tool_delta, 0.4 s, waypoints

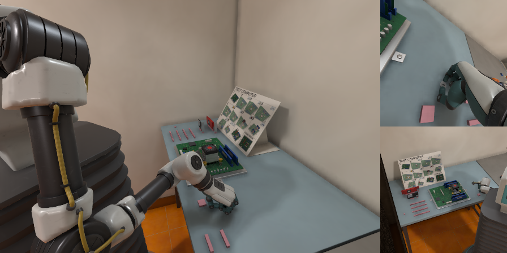R 83 514 436, 0 100 0, 100 0 -9, 6, tips 18 31 106, 18 61 108, 6 43 67, -10 41 59, -21 40 54. Base. Camera 510, -2 41 91, 100 6 0

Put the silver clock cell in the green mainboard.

R500501488500500500494t501504498i501495498m500501498r500501499l500501498
